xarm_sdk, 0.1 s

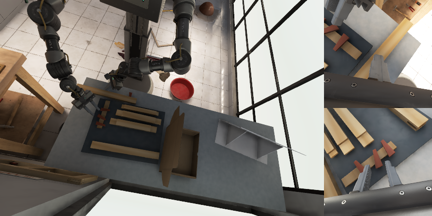R 680 -21 918, 24 60 -76, 93 -37 0, 33. L 521 -8 938, 32 -51 -80, -84 -54 1, 0. Base. Camera 948 267 1803, -43 10 -90, -23 95 21
right.set_servo_cartesian([680.0, -21.3, 918.4, 179.6, -40.3, 68.6])
right.set_gripper_position(257)
left.set_servo_cartesian([521.1, -8.1, 937.8, 179.6, -37.1, -56.8])
left.set_gripper_position(0)
base.move(0.0, 0.0, 0.0)

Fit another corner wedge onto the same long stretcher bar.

right.set_servo_cartesian([683.4, -15.0, 904.2, 180.1, -40.0, 68.7])
left.set_gripper_position(2)
